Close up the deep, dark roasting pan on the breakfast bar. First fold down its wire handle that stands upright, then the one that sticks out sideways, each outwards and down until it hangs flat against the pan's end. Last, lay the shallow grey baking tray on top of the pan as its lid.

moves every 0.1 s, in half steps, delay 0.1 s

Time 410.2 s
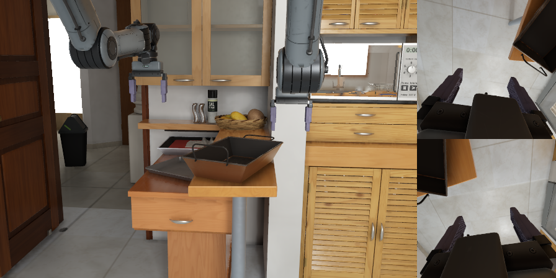C512 R563559554500600500600500491094e549509465 L449540582500600500600500491094e431498494

hold
B501501498
B504505492
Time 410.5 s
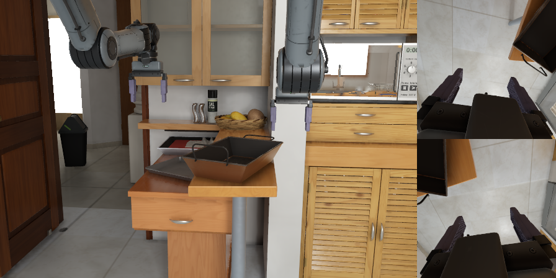C512 R563559554500600500600500491094e549509465 L449540582500600500600500491094e431498494

B507509484
B511514476
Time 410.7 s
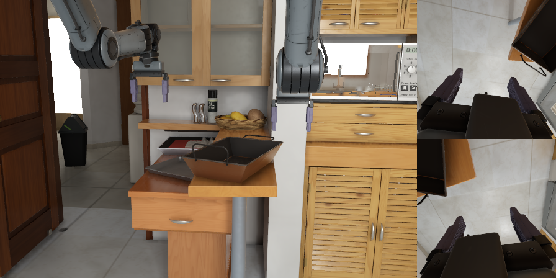C512 R564559553500600500599500489094e548509465 L450540583500600500599500489094e431498495

B515518469
B519522462
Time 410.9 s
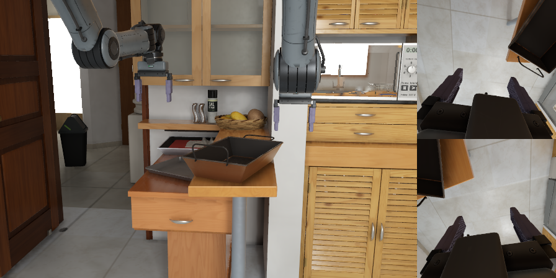C512 R566559553500600500599500485094e547509465 L454540587500600500599500485094e431498499

B523526455
B526529448
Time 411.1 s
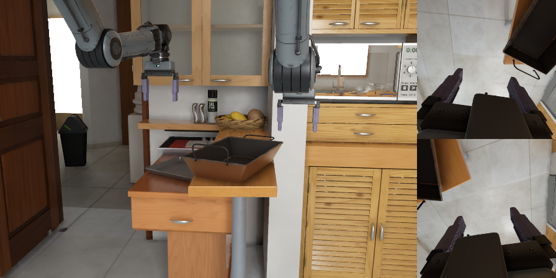C512 R569559552500600500598500479094e545509465 L459540594500600500598500479094e431498507

B529532442
B531535437
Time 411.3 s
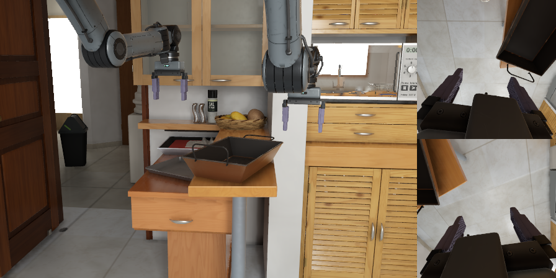C512 R573559551500600500596500471094e542509466 L467540602500600500596500471094e432498516

B534538432
B536540428
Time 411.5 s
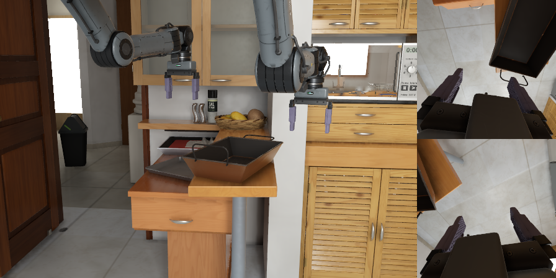C512 R578559549500600500592500461094e539509468 L478540610500600500592500461094e434498528

B538541425
B539542422
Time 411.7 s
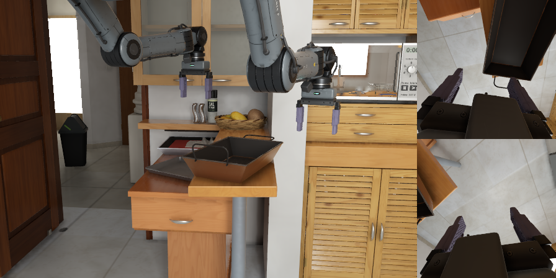C512 R583559546500600500587500451094e535509470 L490540618500600500587500451094e437498541

B541544420
B541545419
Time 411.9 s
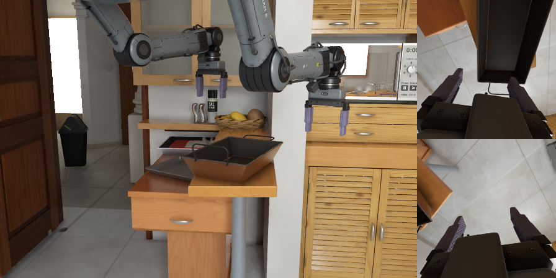C512 R588559542500600500581500441094e531509472 L505540625500600500580500441094e443497555

B541544419
B541544419
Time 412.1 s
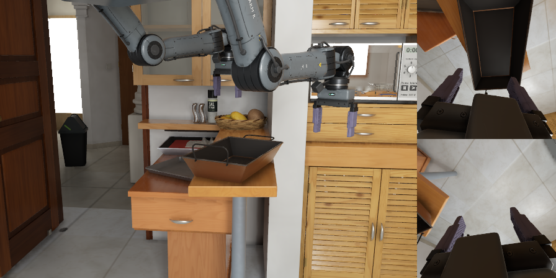C512 R593559538500600500573500431094e528509475 L521540630500600500572500431094e450497569

B541544420
B540543421
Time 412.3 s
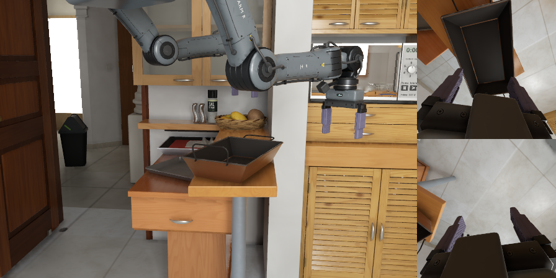C512 R597558532500600500563500423094e525509479 L537540633500600500563500422094e460497581

B538541424
B536540428
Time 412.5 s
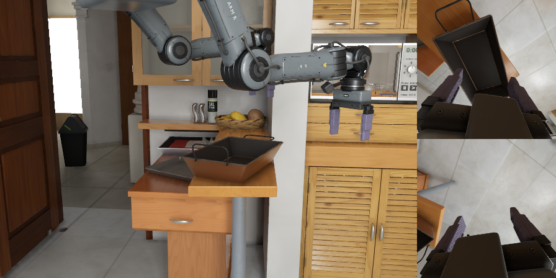C512 R601559527500600500553500415094e522509483 L553540635500600500553500415094e470497593

B534538432
B532535436
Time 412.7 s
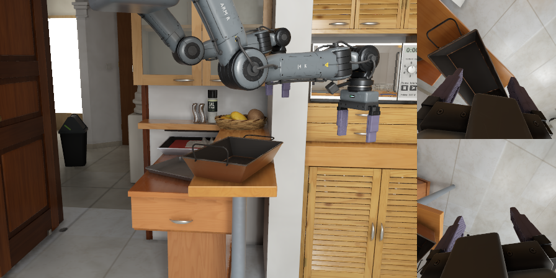C512 R603559522500600500544500410094e520509487 L568540634500600500544500410094e481497601

B529532442
B526529448
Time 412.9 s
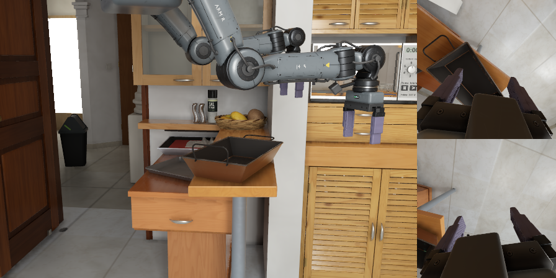C512 R605558517500600500535500406094e519509490 L581540632500600500535500406094e492497608

B523526454
B519523460
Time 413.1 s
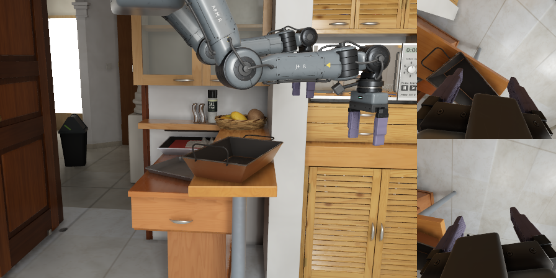C512 R606559513500600500528500404094e518509493 L591540630500600500527500404094e501497613

B515519468
B512514475
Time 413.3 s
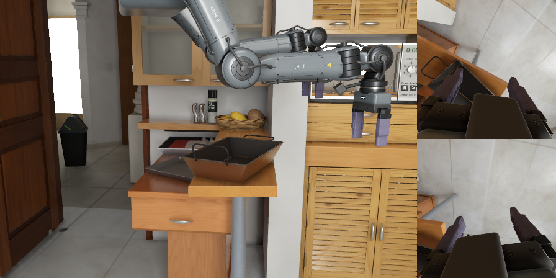C512 R607558510500600500522500402094e518509495 L598540627500600500522500402094e508497616

B508509483
B504505490
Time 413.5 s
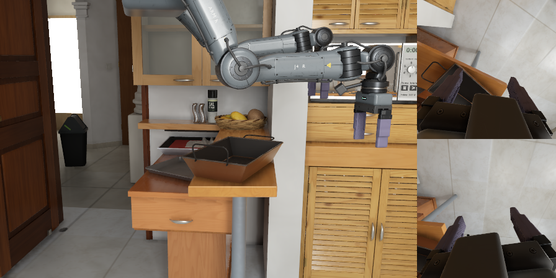C512 R607559509500600500519500402094e517509497 L603540626500600500518500402094e512498618

hold
hold
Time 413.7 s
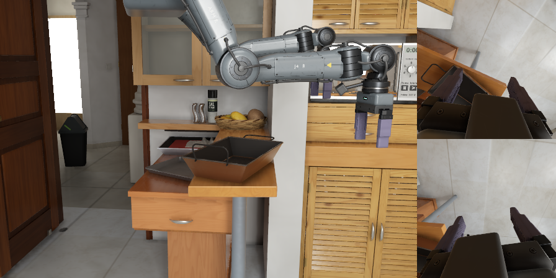C512 R607559508500600500517500402094e517509497 L604540625500600500517500401094e514498619

hold
hold
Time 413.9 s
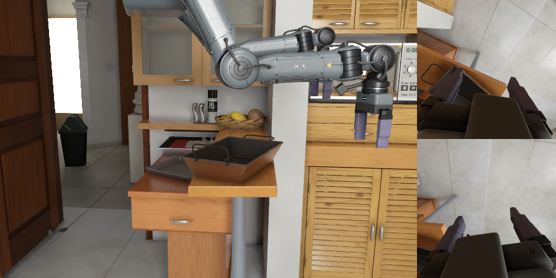C512 R607559508500600500517500402094e517509497 L604540625500600500517500402094e514498619

R480502514500496500460
R458506531500490500460
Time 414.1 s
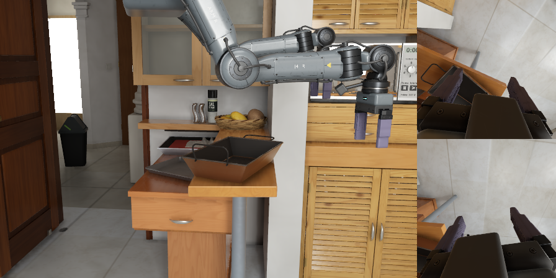C512 R606558508500600500518500402094e517509497 L604540625500600500517500402094e514498619

R437510548500484500460
R425510556500480500500
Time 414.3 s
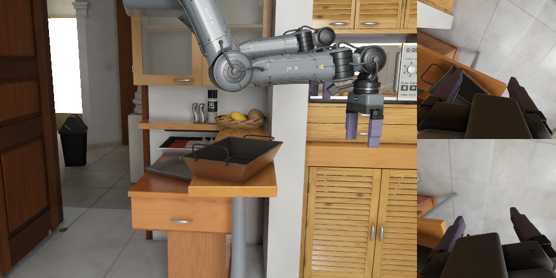C512 R601559512500600500523500403092e513511498 L604540625500600500517500402094e514498619

R417512562500478500460
R413512563500478500460
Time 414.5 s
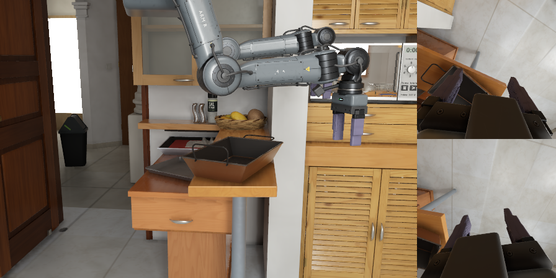C512 R592560519500600500530500405063e506514498 L604540625500600500517500402094e514498619

R413512563501478502460
R415512563501478502460
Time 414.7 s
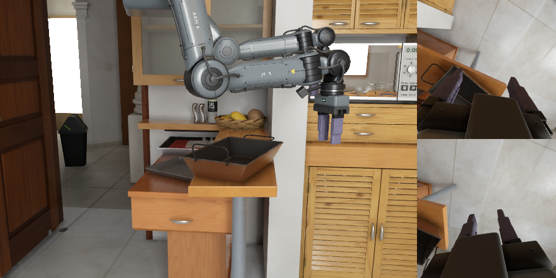C512 R582562526500600500538500408037e498516498 L604540625500600500517500402094e514498619

R415512564500478500470
R415512563500478500500
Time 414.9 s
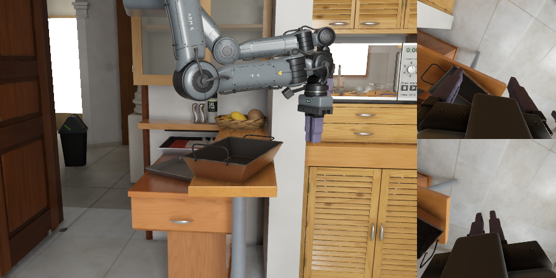C512 R573563533500600500546500411008e492517497 L604540625500600500517500402094e514498619

R415512563501478502500
R415510563501478502500
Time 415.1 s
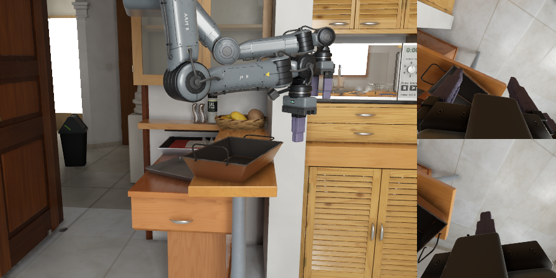C512 R563564540500600499554499416000e487517495 L604540625500600500517500402094e514498619

R415510564502478499500
R415512563502476499500
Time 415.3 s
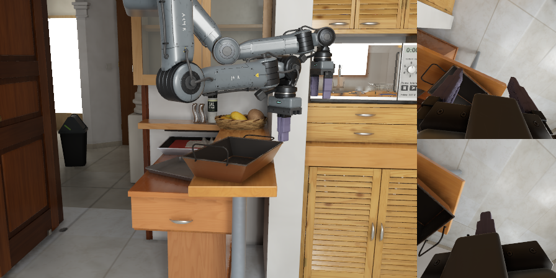C512 R554565548500600500561500420000e483518494 L604540625500600500517500402094e514498619

R415512563501476502500
R413512563501478502500
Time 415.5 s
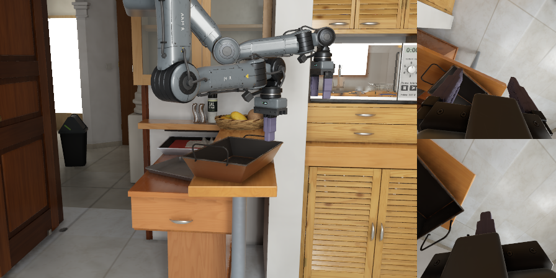C512 R544567555501600500568500426000e480517492 L604540625500600500517500402094e514498619

R415512564500478500500
R415512564500478500500
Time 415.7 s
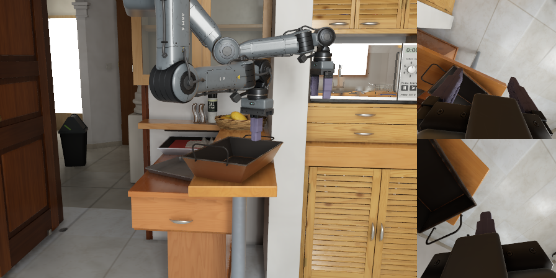C512 R535568562500600500574500432000e479517491 L604540625500600500517500402094e514498619

R415512564501478502500
R415510563501478502500
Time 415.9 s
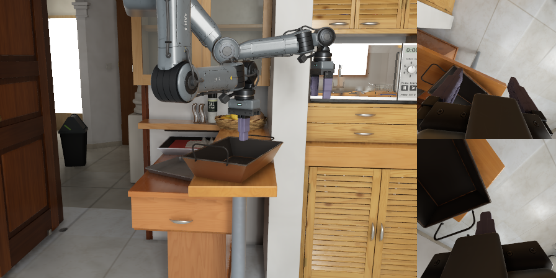C512 R525569569500600500579499439000e480517491 L604540625500600500517500402094e514498619

R418510561500480500500
R425510556502480499500
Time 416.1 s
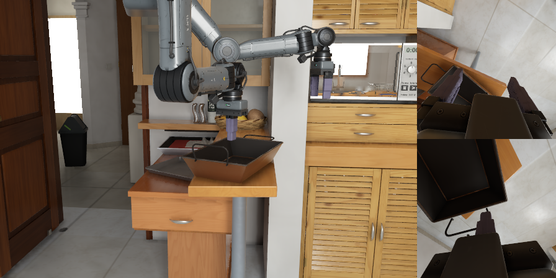C512 R516571576500600500584500446000e481518492 L604540625500600500517500402094e514498619

R442508544503484501500
R461504528501490502500
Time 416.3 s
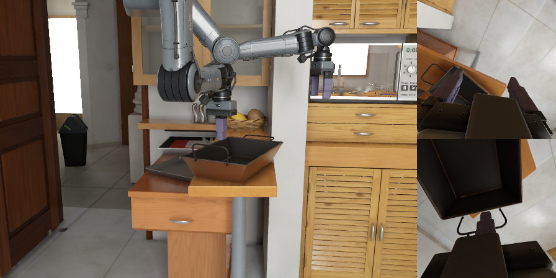C512 R508572582501600500588499452000e482518495 L604540625500600500517500402094e514498619

R482502513
R495500504
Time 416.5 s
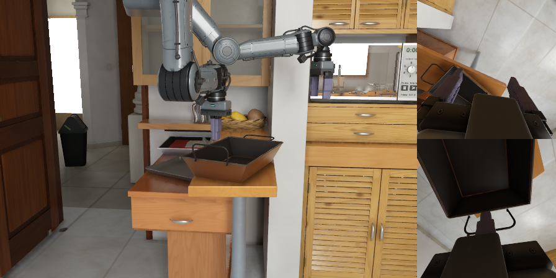C512 R505572585500600500589500455000e482517497 L604540625500600500517500402094e514498619

hold
hold
R491514482
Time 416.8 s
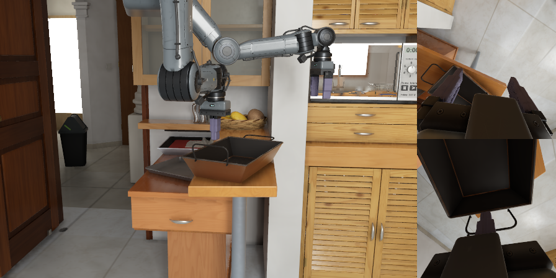C512 R505572585500600500589500455000e482517497 L604540625500600500517500402094e514498619

R484526463
R476524449
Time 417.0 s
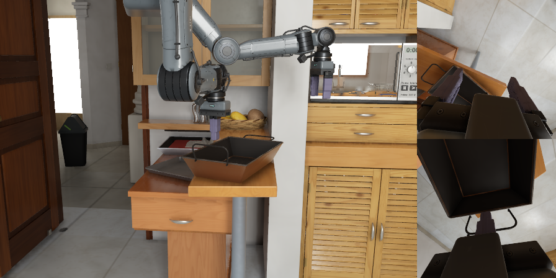C512 R504573584500600500589500455000e481518495 L604540625500600500517500402094e514498619

R475516445
R473518442
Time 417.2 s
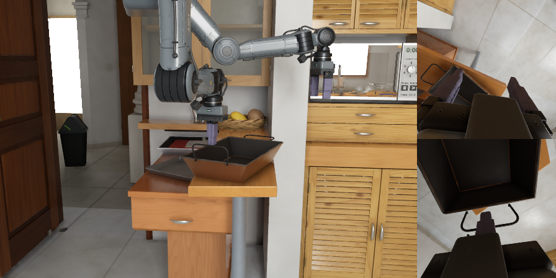C512 R501576578500600500589500455000e480517490 L604540625500600500517500402094e514498619

R474524444
R478538455
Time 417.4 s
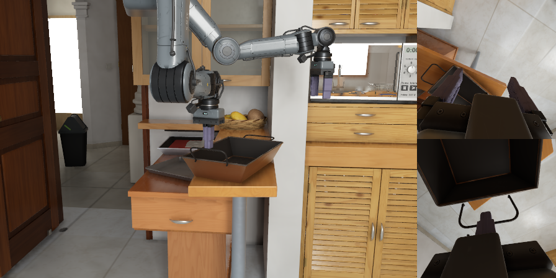C512 R498578572500600500589500455000e479517483 L604540625500600500517500402094e514498619

R483550466
R487558477
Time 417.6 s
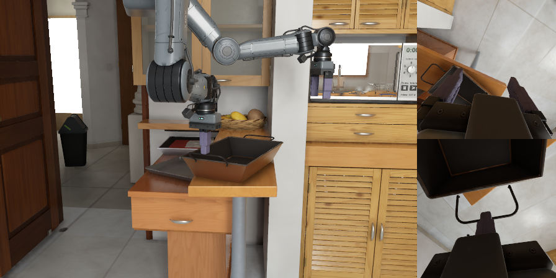C512 R496582566500600500589500454000e478516478 L604540625500600500517500402094e514498619

R491564482
R493566488
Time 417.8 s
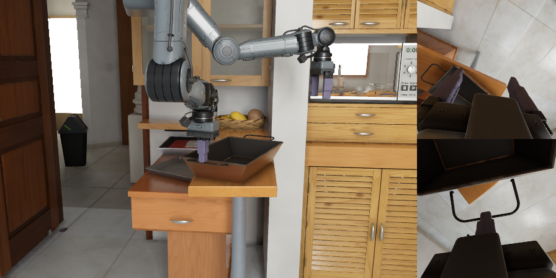C512 R494588564500600500589500455000e478516476 L604540625500600500517500402094e514498619

R497564493
R506560510
